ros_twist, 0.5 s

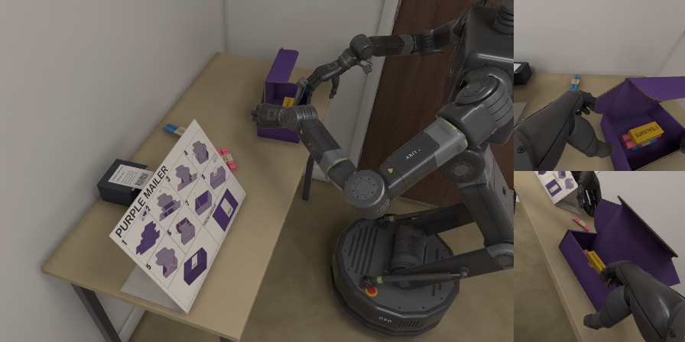R 455 -167 864, 16 9 -98, 79 58 18, 77, tips 15 1 125, 21 94 124, 4 93 126, -13 93 121, -27 94 108. L 554 87 929, 9 -71 -69, -99 -11 -1, 76, tips 15 -4 125, 20 -95 125, 4 -94 125, -12 -92 122, -27 -92 108. Base. Camera 225 1121 1769, 24 -66 -71, -93 -36 1

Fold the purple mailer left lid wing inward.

right_twist: {linear: {x: 0.000, y: 0.000, z: 0.000}, angular: {x: 0.00, y: 0.00, z: 0.00}}
right_gripper: {position: 0.075}
right_thumb: {thumb_x: 0.000, thumb_y: 0.000, thumb_z: 0.000}
right_index: {index_x: 0.001, index_y: -0.002, index_z: 0.001}
right_middle: {middle_x: 0.001, middle_y: 0.000, middle_z: -0.002}
right_ring: {ring_x: 0.000, ring_y: 0.000, ring_z: 0.000}
right_little: {little_x: 0.000, little_y: 0.000, little_z: 0.000}
left_twist: {linear: {x: -0.037, y: -0.111, z: -0.015}, angular: {x: 0.41, y: -0.37, z: 0.11}}
left_gripper: {position: 0.075}
left_thumb: {thumb_x: 0.000, thumb_y: 0.012, thumb_z: 0.000}
left_index: {index_x: 0.002, index_y: -0.001, index_z: -0.001}
left_middle: {middle_x: 0.000, middle_y: 0.003, middle_z: 0.000}
left_ring: {ring_x: -0.002, ring_y: -0.006, ring_z: 0.000}
left_little: {little_x: 0.001, little_y: -0.007, little_z: -0.002}
cmd_vel: {linear: {x: 0.000, y: 0.000}, angular: {z: 0.000}}
